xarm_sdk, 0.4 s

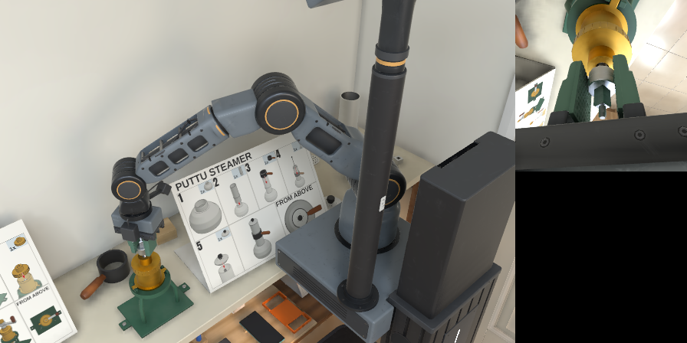R 319 466 209, 0 0 -100, -83 -56 0, 25. Base. Camera -506 782 1040, 63 -50 -60, -63 -77 -2
arm.set_servo_cartesian([319.3, 465.6, 208.8, 179.9, 0.1, -56.0])
arm.set_gripper_position(223)
base.move(0.0, 0.0, 0.0)

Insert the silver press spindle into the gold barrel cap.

arm.set_servo_cartesian([315.5, 466.0, 207.5, 179.5, -0.3, -107.7])
arm.set_gripper_position(1)
